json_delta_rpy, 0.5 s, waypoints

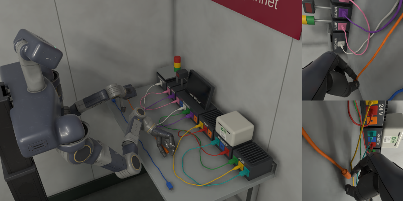R 518 -87 13, -18 -69 -71, 96 -27 2, 10, tips 15 29 124, 15 65 126, 6 44 74, -10 40 66, -22 39 60. L 521 392 63, 4 70 -71, -100 6 0, 0, tips 15 -37 124, 16 -55 126, 7 -44 68, -10 -41 61, -21 -40 55. Base. Camera -24 -1042 1091, 36 74 -57, 88 -47 -5

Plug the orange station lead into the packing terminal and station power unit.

{"right": {"position": {"x": 4.7, "y": 10.2, "z": -0.9}, "rotation": {"roll": 0.2, "pitch": 0.1, "yaw": 14.0}, "thumb": {"thumb_x": 4.0, "thumb_y": -0.4, "thumb_z": 0.2}, "index": {"index_x": -0.2, "index_y": 0.3, "index_z": 0.2}, "middle": {"middle_x": -0.1, "middle_y": 0.0, "middle_z": 0.1}, "ring": {"ring_x": 0.0, "ring_y": -0.1, "ring_z": 0.0}, "little": {"little_x": 0.3, "little_y": -0.3, "little_z": 0.4}}, "left": {"position": {"x": 0.2, "y": -0.1, "z": -0.1}, "thumb": {"thumb_x": 0.5, "thumb_y": -6.0, "thumb_z": -1.7}, "index": {"index_x": 0.9, "index_y": 6.0, "index_z": -1.9}, "middle": {"middle_x": 0.1, "middle_y": 0.0, "middle_z": 0.4}, "ring": {"ring_x": -0.1, "ring_y": -0.1, "ring_z": -0.3}, "little": {"little_x": 0.3, "little_y": 0.6, "little_z": 0.3}}, "base": {"forward": 0.0, "left": -0.1, "turn_left": 0.0}}
